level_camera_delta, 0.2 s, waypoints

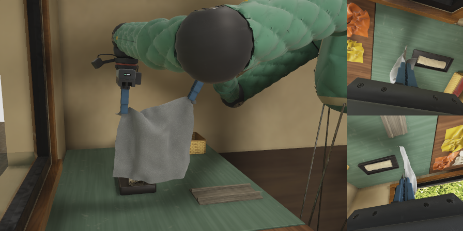R 58 126 1021, -45 89 -10, 22 0 -97, 2. L -147 161 973, -6 100 -1, -22 0 97, 3. Base. Camera 467, 0 18 98, 100 -1 0

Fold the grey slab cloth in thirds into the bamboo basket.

R505499503500500499501 L505500503500500500501 B500500500
